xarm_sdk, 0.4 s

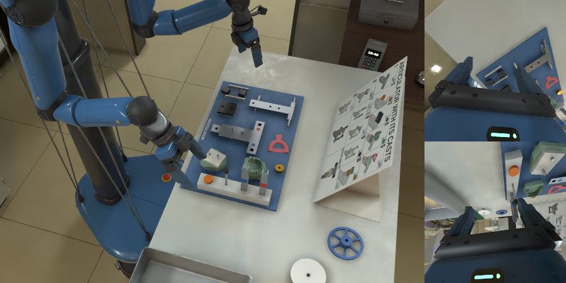R 437 -223 164, 58 0 -82, -7 100 -5, 94. L 406 313 124, 20 6 -98, 78 -61 12, 94. Base. Camera 770 -831 1157, -26 56 -78, 92 39 -2
right.set_servo_cartesian([436.7, -223.1, 163.9, -176.3, 35.1, -173.8])
right.set_gripper_position(850)
left.set_servo_cartesian([406.4, 312.8, 124.3, 172.9, -9.9, 53.2])
left.set_gripper_position(850)
base.move(0.0, 0.0, 0.0)

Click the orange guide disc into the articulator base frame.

right.set_servo_cartesian([440.5, -220.2, 163.0, -176.2, 34.9, -173.7])
left.set_servo_cartesian([410.1, 315.7, 121.7, 173.0, -9.7, 53.2])
base.move(1.3, 0.9, 0.0)
